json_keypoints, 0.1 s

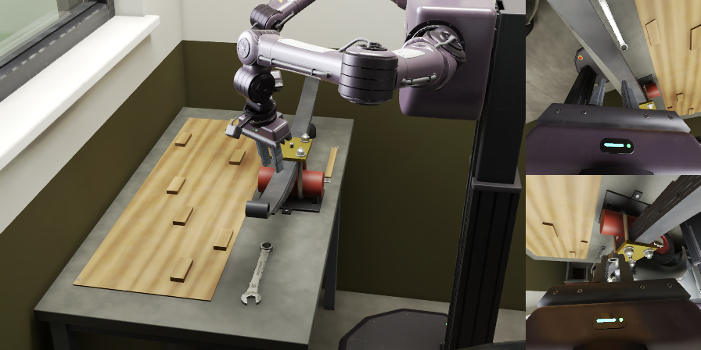R 488 -73 203, -27 61 -75, -91 -41 0, 18. L 401 285 253, -14 -20 -97, 83 -56 0, 29. Base. Camera 135 1665 988, 18 -86 -48, -98 -20 -1
{"right": {"points": [520.3, -145.8, 293.0, 505.5, -65.0, 203.4, 470.9, -80.4, 203.3]}, "left": {"points": [417.7, 309.3, 369.5, 421.4, 271.2, 253.1, 380.9, 298.9, 253.1]}, "base": [0.0, 0.0, 0.000]}

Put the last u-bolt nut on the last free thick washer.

{"right": {"points": [505.4, -94.9, 295.4, 474.4, -20.2, 206.2, 457.1, -30.2, 206.1]}, "left": {"points": [417.7, 309.5, 369.5, 421.4, 271.5, 253.1, 380.9, 299.2, 253.1]}, "base": [0.1, 0.0, 0.000]}
